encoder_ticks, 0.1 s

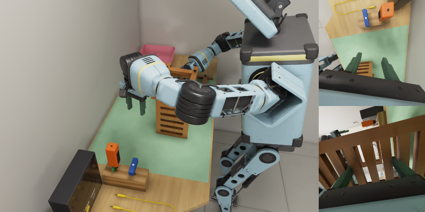R joints 63 46 -87 93 -5 44 -33, 398 -55 170, -4 100 0, 0 0 -100, 102. L joints 130 50 -116 94 -73 86 -68, 486 322 333, -1 1 -100, 96 -29 -1, 55. Torso joints 499. Base. Camera 163 1034 992, 23 -73 -64, -95 -30 0
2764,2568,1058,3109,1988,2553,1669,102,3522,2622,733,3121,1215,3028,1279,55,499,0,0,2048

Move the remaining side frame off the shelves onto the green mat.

2763,2568,1060,3110,1988,2554,1666,66,3559,2600,712,3176,1238,3008,1512,55,499,0,0,2048
